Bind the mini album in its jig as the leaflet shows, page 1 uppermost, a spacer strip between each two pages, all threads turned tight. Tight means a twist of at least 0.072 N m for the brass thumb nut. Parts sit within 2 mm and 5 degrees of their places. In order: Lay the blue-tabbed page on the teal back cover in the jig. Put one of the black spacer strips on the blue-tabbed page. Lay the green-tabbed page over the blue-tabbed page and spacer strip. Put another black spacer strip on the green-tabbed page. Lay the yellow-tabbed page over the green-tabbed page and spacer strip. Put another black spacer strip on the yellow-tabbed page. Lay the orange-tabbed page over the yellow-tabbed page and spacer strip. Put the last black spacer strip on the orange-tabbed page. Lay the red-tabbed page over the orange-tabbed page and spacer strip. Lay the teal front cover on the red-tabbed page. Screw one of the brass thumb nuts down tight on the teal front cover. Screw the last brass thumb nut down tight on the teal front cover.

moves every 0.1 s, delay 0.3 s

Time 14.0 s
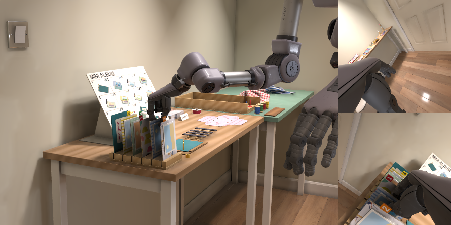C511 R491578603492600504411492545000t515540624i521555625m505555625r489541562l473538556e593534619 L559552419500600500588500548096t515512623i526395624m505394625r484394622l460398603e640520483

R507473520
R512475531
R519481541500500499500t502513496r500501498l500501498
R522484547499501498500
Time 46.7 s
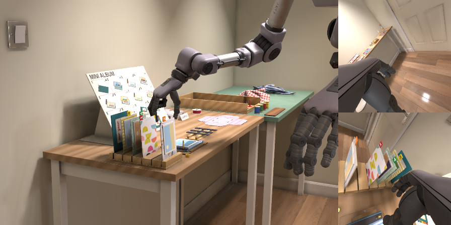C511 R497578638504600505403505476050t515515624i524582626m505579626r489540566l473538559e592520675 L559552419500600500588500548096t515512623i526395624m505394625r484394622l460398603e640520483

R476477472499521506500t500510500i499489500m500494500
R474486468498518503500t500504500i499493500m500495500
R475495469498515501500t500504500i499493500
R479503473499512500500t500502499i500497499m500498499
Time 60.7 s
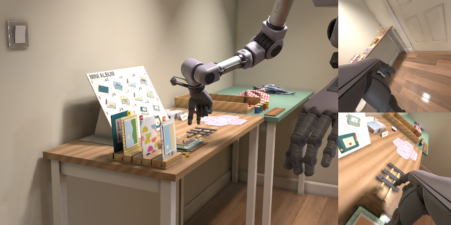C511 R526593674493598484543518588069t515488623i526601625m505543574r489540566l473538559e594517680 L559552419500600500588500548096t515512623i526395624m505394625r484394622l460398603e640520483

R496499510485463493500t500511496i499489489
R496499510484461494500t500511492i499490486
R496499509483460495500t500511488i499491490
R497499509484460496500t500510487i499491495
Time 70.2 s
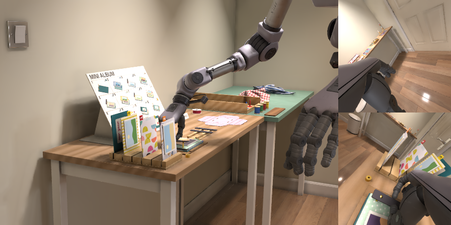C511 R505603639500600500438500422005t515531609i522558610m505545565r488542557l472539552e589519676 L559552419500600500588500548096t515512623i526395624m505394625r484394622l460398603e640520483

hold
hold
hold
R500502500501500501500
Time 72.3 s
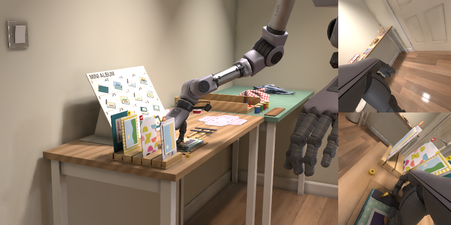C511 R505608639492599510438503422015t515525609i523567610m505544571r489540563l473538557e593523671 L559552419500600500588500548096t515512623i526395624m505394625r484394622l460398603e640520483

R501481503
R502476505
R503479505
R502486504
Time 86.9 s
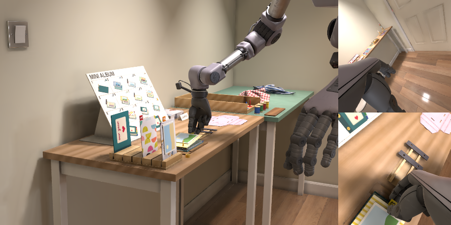C511 R522601671472579446536561571011t515534625i522561626m505560625r488543555l472540551e596505693 L559552419500600500588500548096t515512623i526395624m505394625r484394622l460398603e640520483

R502489502511500494500m500501500r500498506l501498505
R501483501517499492500t500495500i500504500m500505500r500498508l501498507
R500480501522499489500t500492500i501507500m500508500r500498506
R500481501522500489500t500492500i501508500m500508500r500499505l500500504
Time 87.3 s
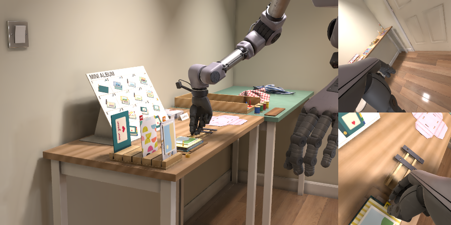C511 R524600673476584452539554575012t515534625i522561626m505560625r488542557l472539552e596505693 L559552419500600500588500548096t515512623i526395624m505394625r484394622l460398603e640520483

R500484500518501491500t500494500r500500503l500500502
R501492501510500495500
R500497500504500498500
hold
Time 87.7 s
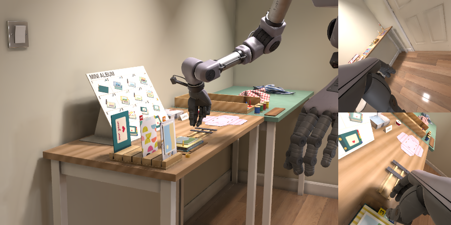C511 R525593674489597478544524587027t515526625i522568626m505568625r489540565l473538558e594512686 L559552419500600500588500548096t515512623i526395624m505394625r484394622l460398603e640520483

hold
hold
Rt500496501i500505501m500497498
Rt500485502i502517503m500484487
Rt500473501i502527501m500477470
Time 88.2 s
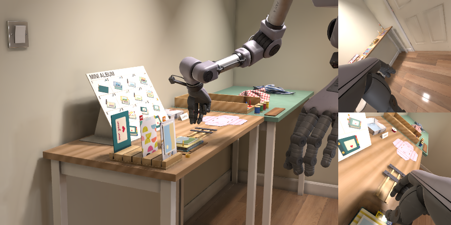C511 R525591675492598484545518588030t515524625i522570626m505569625r489540566l473538559e593516681 L559552419500600500588500548096t515512623i526395624m505394625r484394622l460398603e640520483

Rt501469498i503529498m500480460
Rt501477496i502519496m500490464
Rm500497483
Rm500498493
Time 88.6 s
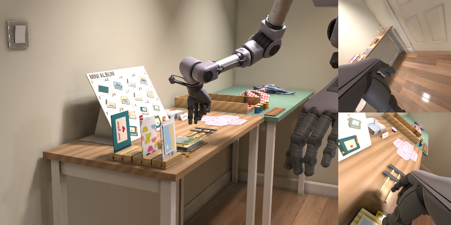C511 R525591675492598484545518588050t515505627i524591628m505549604r489540566l473538559e593516681 L559552419500600500588500548096t515512623i526395624m505394625r484394622l460398603e640520483

Rm500500496
hold
hold
hold
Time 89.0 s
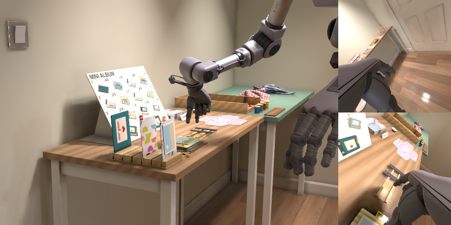C511 R525591675492598484545518588070t516489623i526604624m505543578r489540566l473538559e593516681 L559552419500600500588500548096t515512623i526395624m505394625r484394622l460398603e640520483

hold
R500500502498495498500t500506501i500496501
R499500504495488496500t499510501i499491501
R499501508490478494500t500513501i499489501
R499501511486469492500t500512499i499488500
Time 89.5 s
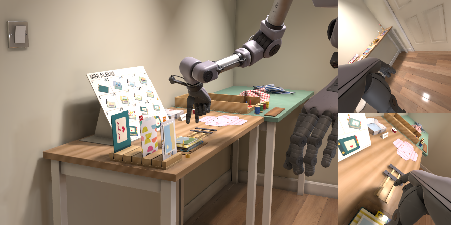C511 R525591675492598484544518588071t515488623i526605624m505544574r489540566l473538559e593516681 L559552419500600500588500548096t515512623i526395624m505394625r484394622l460398603e640520483

R498500513484463492500t500511493i499489495
R497500513482461493500t500511489i499489490
R499501513481460494500t500511486i499490487
R499500512481460496500t500510490i499491489
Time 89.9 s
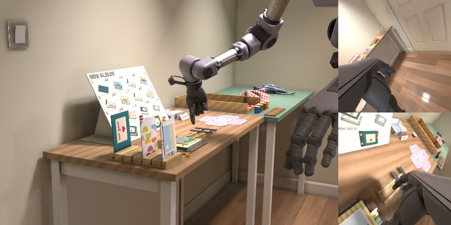C511 R525592678511594469512530595049t515503624i525591625m505544574r489540566l473538559e591509689 L559552419500600500588500548096t515512623i526395624m505394625r484394622l460398603e640520483

R499500512481460499500t500510494i499491493
R500500512481461501500t500510498i499490497
R501501511483464504500t500507499i499494499
R502501511484465507500t500504500i500495500
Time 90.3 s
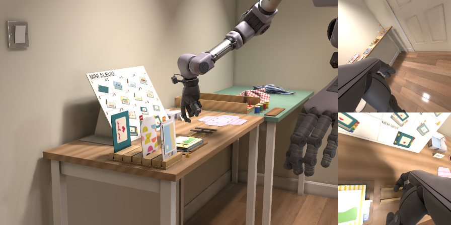C511 R526591683540582459464555575028t515517609i524577611m505544574r489540566l473538559e586496698 L559552419500600500588500548096t515512623i526395624m505394625r484394622l460398603e640520483

R503501510485467509500t500501500i500497500
R503502510487469511500
R503503509488470512500t500501500
R504503509490472513500t500499500i500498500
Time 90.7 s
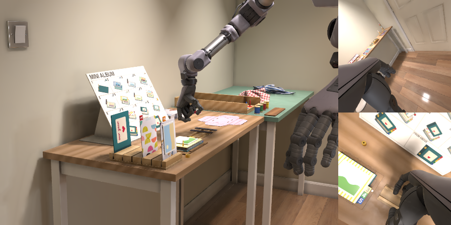C511 R527591688555576465430564531016t516525608i523568610m505544574r489540566l473538559e582487702 L559552419500600500588500548096t515512623i526395624m505394625r484394622l460398603e640520483

R504503508492474515500t500502499i500496498m500500498r500500499l500500499
R506503509493475516500t500501500i500500501m500499500r500500501l500500501
R506503509495475516500i500501500m500499500r500500501
R505504508496476517500m500500501r500500501l500500501
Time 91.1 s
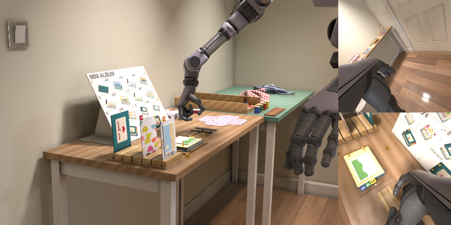C511 R528593692553581476415551488015t516525608i523566610m505544574r489540566l473538559e581484704 L559552419500600500588500548096t515512623i526395624m505394625r484394622l460398603e640520483

R506504507498477517500i500501500
R507505508499478518500
R507505508500478519500
R507505508501480519500
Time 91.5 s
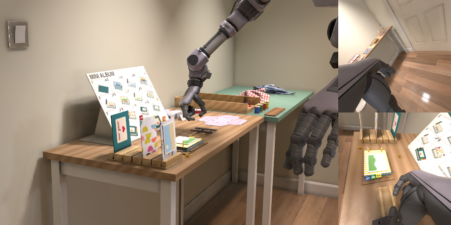C511 R529595696538591486416528454013t516527608i523566609m505543574r489540567l473538560e580482704 L559552419500600500588500548096t515512623i526395624m505394625r484394622l460398603e640520483

R507505507503482517500
R506505506503485515500
R504504504502490511500
R502503502501493507500
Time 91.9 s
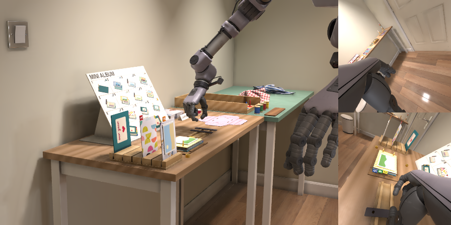C511 R532597700515599496429508430013t516527608i523566610m505544574r489540567l473538560e582481705 L559552419500600500588500548096t515512623i526395624m505394625r484394622l460398603e640520483

R501501501501496504500
hold
hold
hold
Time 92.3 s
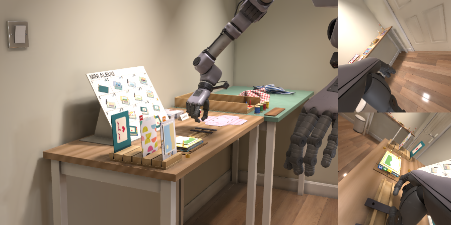C511 R532599701501600500438500421013t516527608i523566610m505544574r489540567l473538560e584483705 L559552419500600500588500548096t515512623i526395624m505394625r484394622l460398603e640520483

R500505500
R500511500
R500517499
R500520500
